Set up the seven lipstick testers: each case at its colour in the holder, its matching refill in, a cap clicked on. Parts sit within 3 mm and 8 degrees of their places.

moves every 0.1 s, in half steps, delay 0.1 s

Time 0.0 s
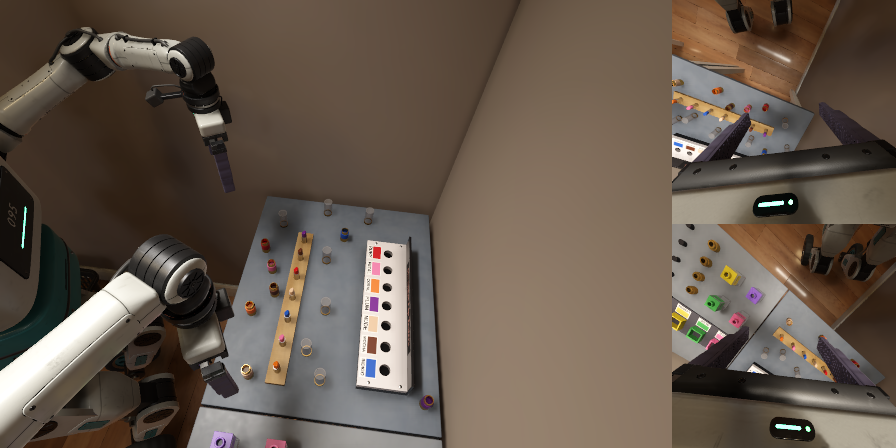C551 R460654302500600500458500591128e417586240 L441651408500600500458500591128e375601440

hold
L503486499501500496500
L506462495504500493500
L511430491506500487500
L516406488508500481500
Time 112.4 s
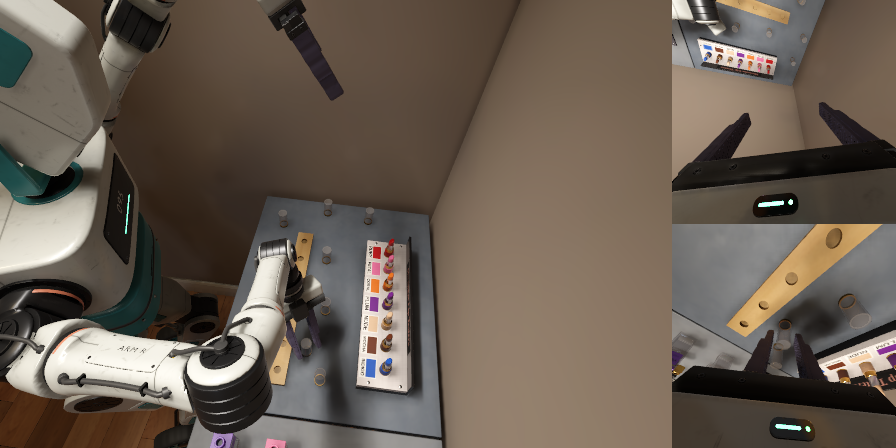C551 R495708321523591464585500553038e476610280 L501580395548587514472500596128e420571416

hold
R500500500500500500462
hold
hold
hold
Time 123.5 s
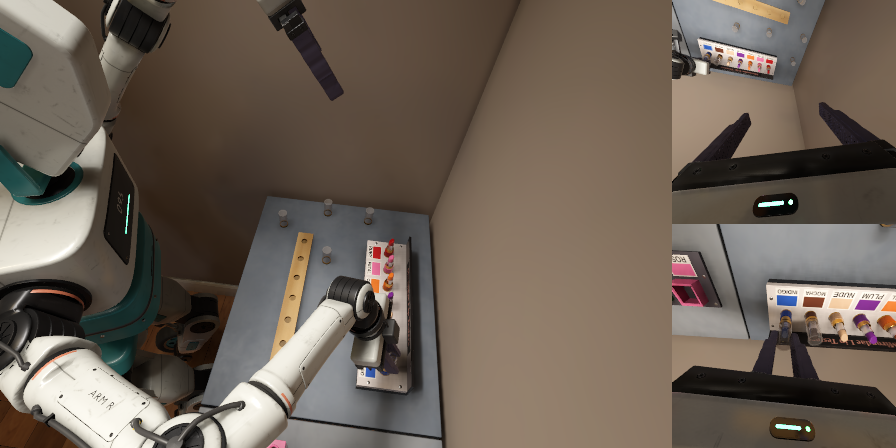C551 R541692310541591491522500598024e469612258 L501580395548586514472500596128e420571416

R500534498
R502532498
R498530498
hold
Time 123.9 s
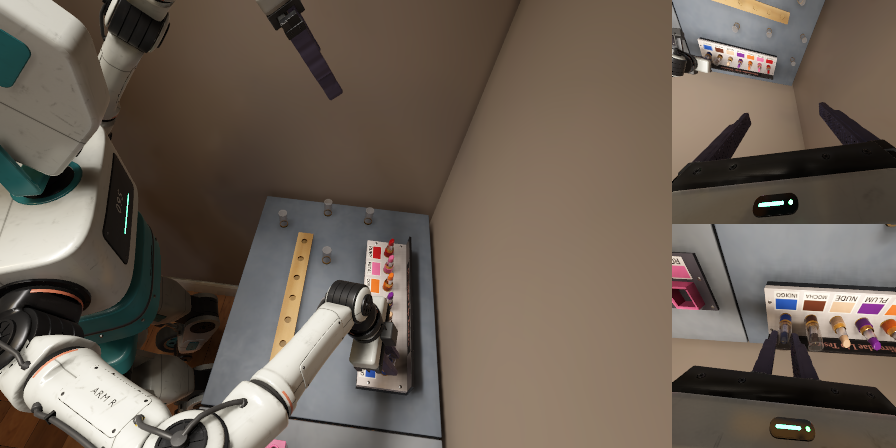C551 R541694310542590491522500598025e470612259 L500580395549586514472500596128e420571416

R500524498
R500514498
R500502498
R498494498
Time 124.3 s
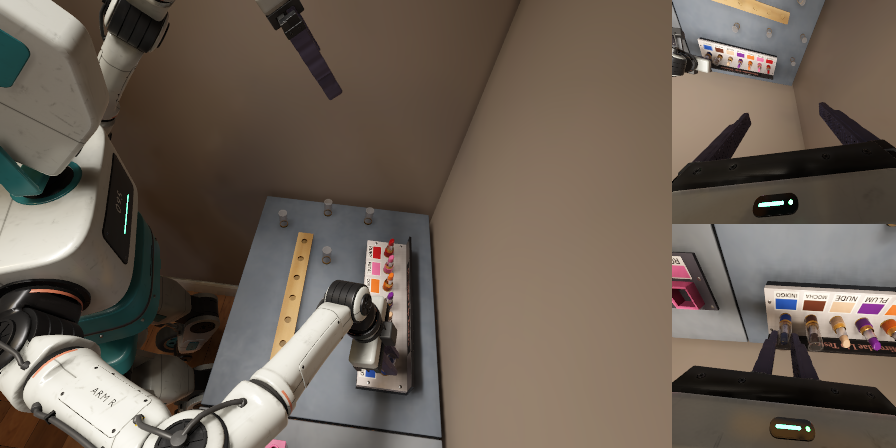C551 R541694310542590491522500598024e470612259 L500580395548586514472501596128e420571416

R498492498
hold
hold
hold
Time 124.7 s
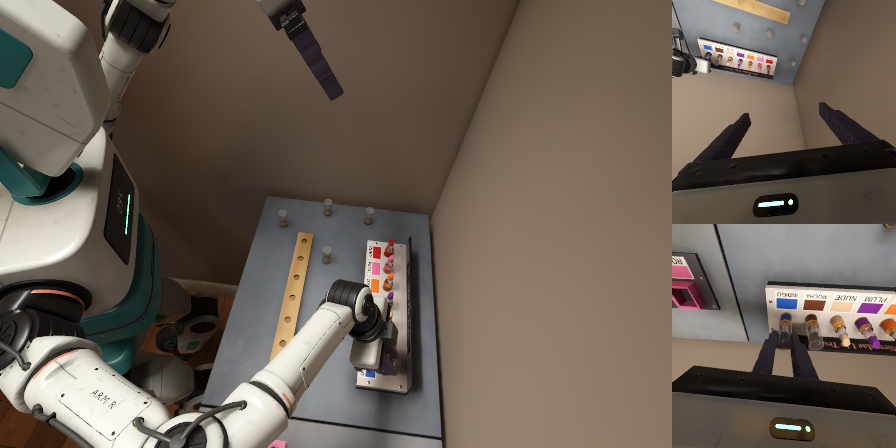C551 R541694310541591491522500598024e469612259 L501580395548586514472500596128e420571415

hold
hold
hold
hold
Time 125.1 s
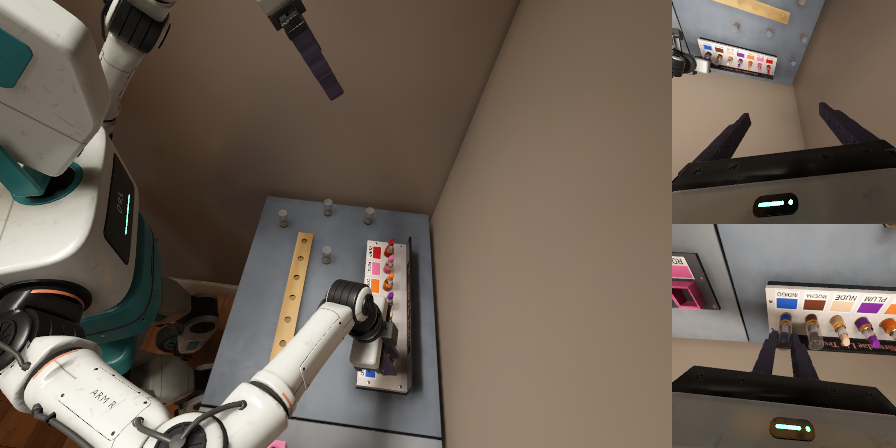C551 R541693310541591491522500598024e469612259 L501580395548586514472500596128e420571416

hold
hold
hold
hold
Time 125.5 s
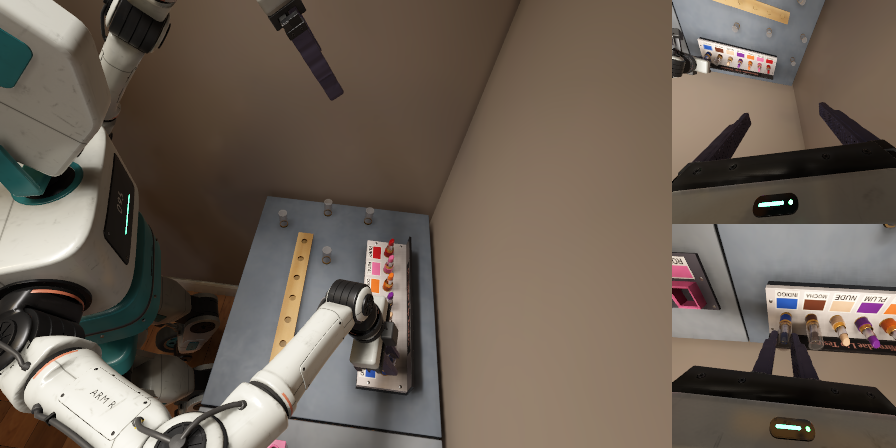C551 R541693310541591491522500598024e469612259 L501580395548586514472500596128e420571416

hold
R500504500
R500508500500500500514
hold
hold
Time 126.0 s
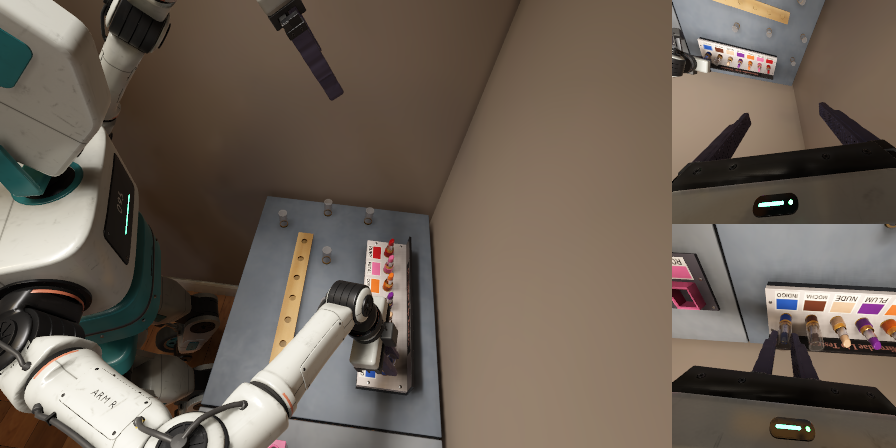C551 R541694310541591491522500598024e469612259 L501580395548586514472500596128e420571416

hold
hold
hold
R500496500
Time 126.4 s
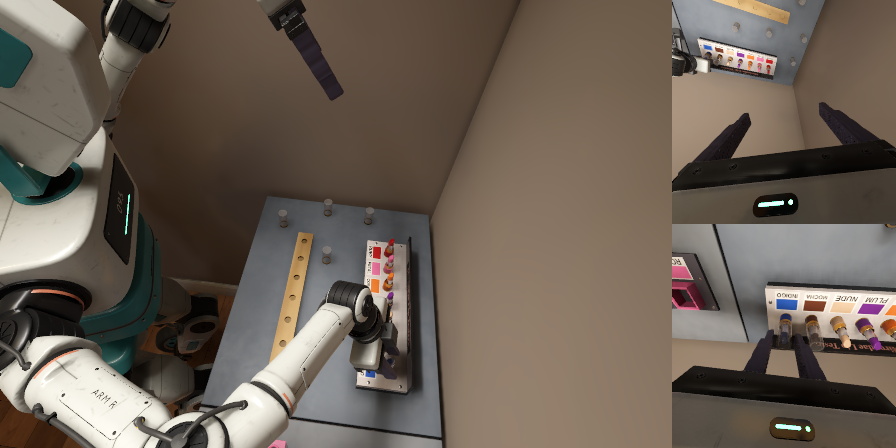C551 R541694310541591491522500598038e469612259 L501580395548586514472500596128e420571416

R500474500
R500448502500498500500
R497420504500496500500
R493408509500494500500
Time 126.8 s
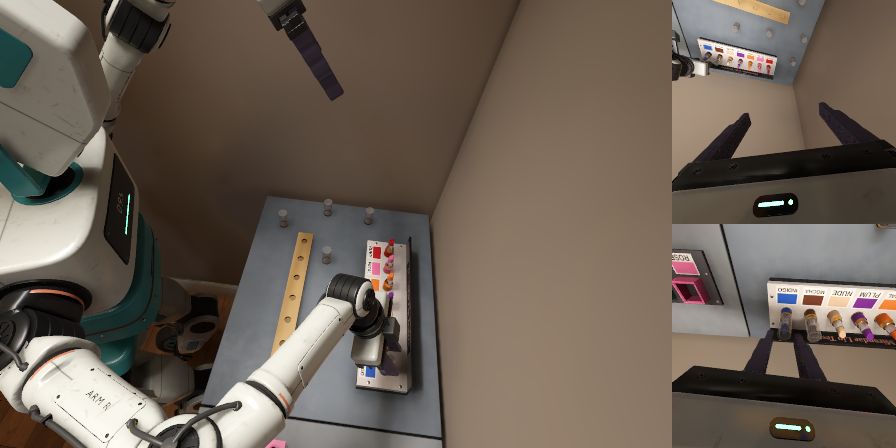C551 R540687310541591491521500598038e468611258 L501580395548586514472500596128e420571416

R475432529500494500500e491466505
R458472548500496500500
R444512562498496500500
R439540570500494500500
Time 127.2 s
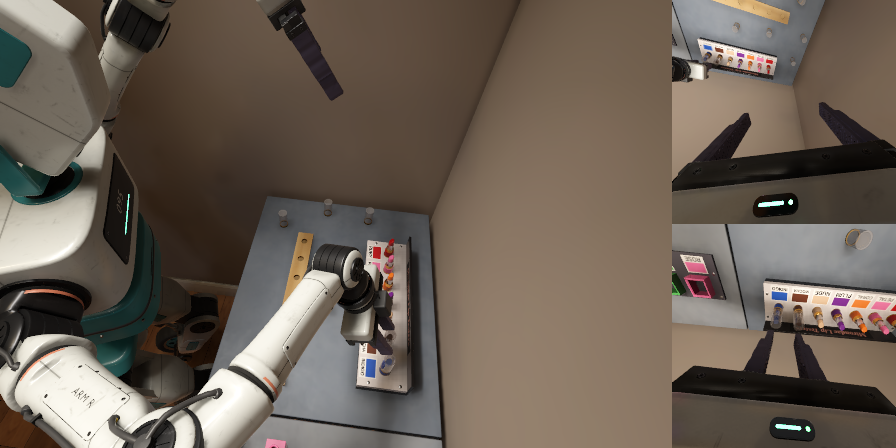C551 R534675318542591493517500599038e467604258 L500580395548586514472500596128e420571416

R436552573500494500500
R434552573500494502500
R434550573500494502500e522502554
R437550571e522504558
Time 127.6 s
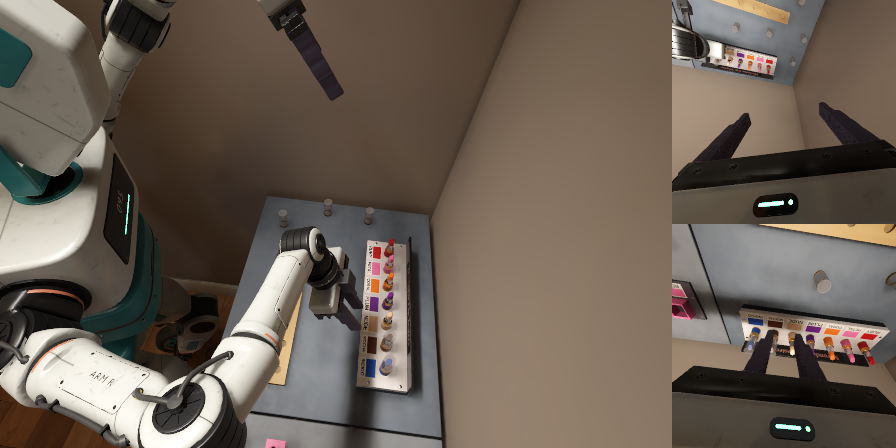C551 R521684332542591494513500599038e471605267 L501580395548587514472500596128e420571416

R442550566502496500500e520510558
R451546557502494500500
R468536538
R483526520
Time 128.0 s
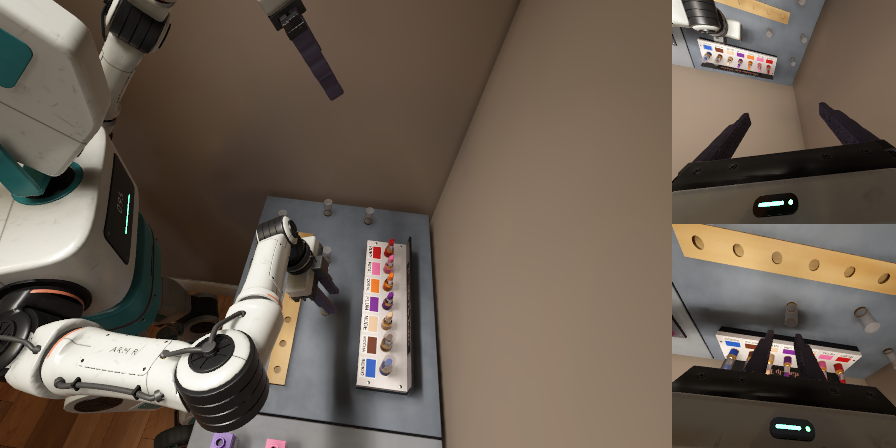C551 R508696347542591496509500600038e475607279 L501580395548587514472500596128e420571416

R493514507
hold
hold
R500522500
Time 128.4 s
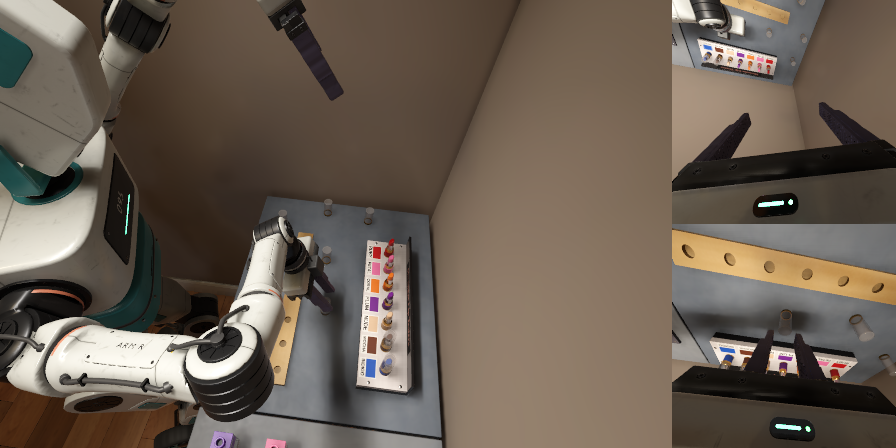C551 R507699349542591496509500600038e476608282 L501580395548586514472500596128e420571416

R500542500
R500544500
R500534500
R500518500
